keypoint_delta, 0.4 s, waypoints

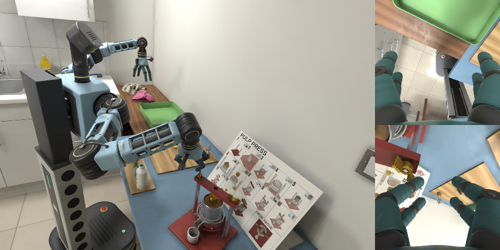R 63 481 650, 15 89 43, -94 0 34, 39, tips 18 -27 131, 19 28 131, -19 28 131, -19 -27 131. L -274 376 1425, 0 100 0, 75 0 -66, 112, tips 19 66 131, 19 -66 131, -19 -66 131, -19 66 131. Base. Camera 1508, 4 45 89, 100 -10 0

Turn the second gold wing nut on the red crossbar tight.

R514501502503499498495499501t500497501i500500500m500501500r500500500 L501500500499500500499500500
